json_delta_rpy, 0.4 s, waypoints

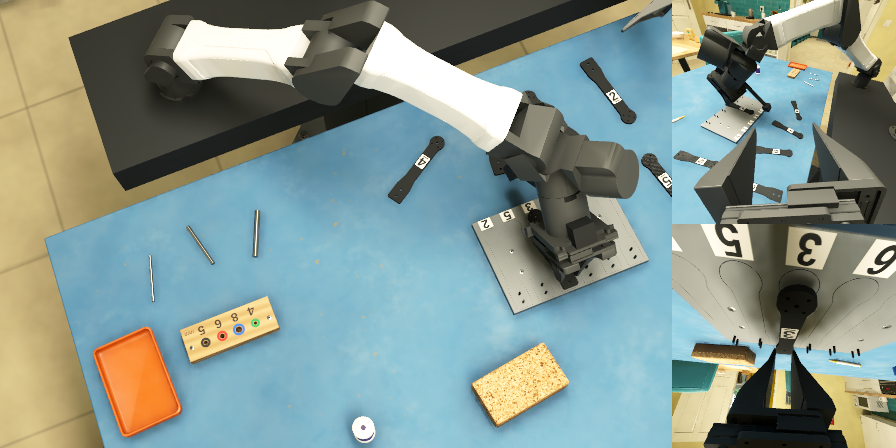R 527 93 832, 69 -1 -73, 0 100 -2, 21. L 260 251 995, 34 -88 -33, -89 -41 19, 75. Camera 802 -250 2045, -35 6 -93, 36 93 -7

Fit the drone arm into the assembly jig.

{"right": {"position": {"x": -0.4, "y": 0.1, "z": -8.9}, "rotation": {"roll": 0.8, "pitch": 0.2, "yaw": -0.2}, "grip": 0.15}, "left": {"position": {"x": 0.1, "y": -0.1, "z": 0.0}}}
